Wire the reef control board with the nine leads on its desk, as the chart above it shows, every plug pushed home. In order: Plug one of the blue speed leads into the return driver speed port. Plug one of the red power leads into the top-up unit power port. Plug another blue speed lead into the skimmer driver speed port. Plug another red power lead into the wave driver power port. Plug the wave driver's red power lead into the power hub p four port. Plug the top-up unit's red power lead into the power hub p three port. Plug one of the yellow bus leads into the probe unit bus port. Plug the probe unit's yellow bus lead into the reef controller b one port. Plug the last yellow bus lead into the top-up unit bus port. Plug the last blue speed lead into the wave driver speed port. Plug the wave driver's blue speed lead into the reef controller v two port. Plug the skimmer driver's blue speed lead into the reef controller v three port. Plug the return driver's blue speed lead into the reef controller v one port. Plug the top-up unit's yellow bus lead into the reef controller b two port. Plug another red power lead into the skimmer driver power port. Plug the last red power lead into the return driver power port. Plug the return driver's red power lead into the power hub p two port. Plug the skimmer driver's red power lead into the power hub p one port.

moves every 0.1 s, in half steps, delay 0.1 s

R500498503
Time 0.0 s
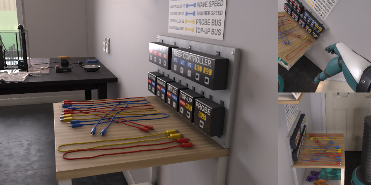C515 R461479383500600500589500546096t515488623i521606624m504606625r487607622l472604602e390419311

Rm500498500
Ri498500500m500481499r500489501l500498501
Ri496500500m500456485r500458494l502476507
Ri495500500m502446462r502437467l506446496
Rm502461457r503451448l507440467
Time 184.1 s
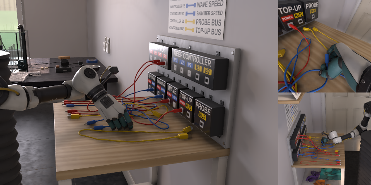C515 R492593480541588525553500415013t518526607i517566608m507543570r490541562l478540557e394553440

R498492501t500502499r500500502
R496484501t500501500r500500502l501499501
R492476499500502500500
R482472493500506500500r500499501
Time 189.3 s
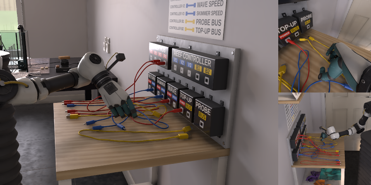C515 R496580476544588520542499409027t516518607i516575608m506543575r490540566l479539560e402549438

R570492444496500501500t500503500i500495500
R585500440
R593500447500502500500
R592504453t500503500
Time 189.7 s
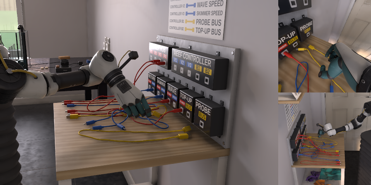C515 R509578466544588518543497410018t517523607i517569608m506543575r490540566l479539560e412541432

R586510455504500499500t500500499i501497499m500500499
R561520465t500505498i501493497m501500497r500500498l500500498
R535526477t500501499i500498499m501500500r500500499l500500499
R513520491t500501501i499503501m500500501r500500501
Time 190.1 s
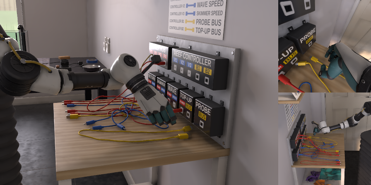C515 R527580456544588520542500409014t517525606i518565607m506543573r490540566l479539559e421537435

Rr500500501l500500501
hold
hold
hold
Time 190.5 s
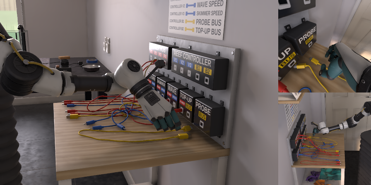C515 R528583455544588520542500409014t517526607i517568608m506543574r490540566l479539559e421538437

hold
hold
hold
hold
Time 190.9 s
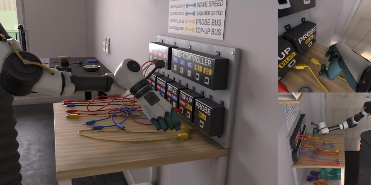C515 R528583455544588520542499409014t517526607i517568608m506543574r490540566l479539560e421538437

hold
hold
hold
R498494501
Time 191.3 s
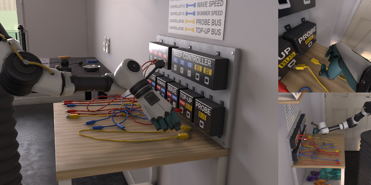C515 R528583455544588520542499409014t517526607i517568608m506543574r490540566l479539560e421538437

Re505504494
Re508510487
Re510516483
Re510516480
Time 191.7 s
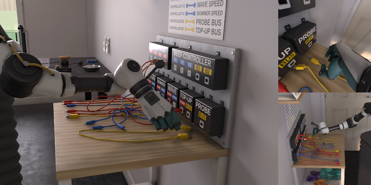C515 R528583455544588520542499409014t517526607i517568608m506543574r490540566l479539560e422539436

Re511514482
R498496501e510512483
Re507508490
hold
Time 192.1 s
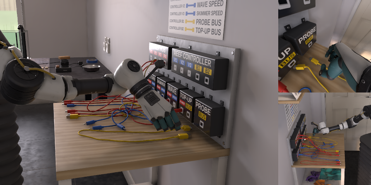C515 R528583455544588520542499409014t517526607i517568608m506543574r490540566l479539560e423542432

hold
hold
hold
R498498501
Ri500499500
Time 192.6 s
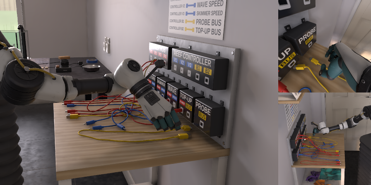C515 R528583455544588520542499409014t517526607i517568608m506543574r490540566l479539560e424542431

R505504504500508500500
R517512510502518499500
R525520517502526499500
R529522519500526500500
